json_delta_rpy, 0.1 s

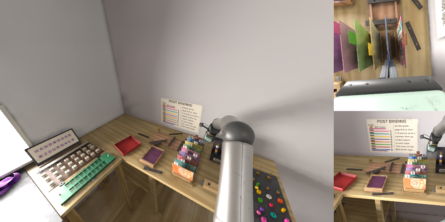R 648 -223 108, 22 26 -94, 81 -58 3, 2. Base. Camera 23 139 736, 88 -11 -46, -12 -99 0

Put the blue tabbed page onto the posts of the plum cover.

{"arm": {"position": {"x": 0.7, "y": 1.3, "z": 8.6}, "rotation": {"roll": 0.5, "pitch": -0.3, "yaw": 0.0}, "grip": 0.00}}
